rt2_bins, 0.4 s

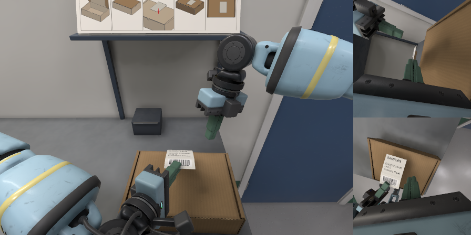R 526 -90 207, -11 18 -98, 42 -88 -21, 0. L 450 3 165, 87 -45 -19, -21 1 -98, 0. Base. Head 0 36. Camera 181 0 511, 81 0 -59, 0 -100 0

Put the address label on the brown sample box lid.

0 128 128 128 128 128 128 244 108 113 111 128 125 128 252 128 128 128 128 128
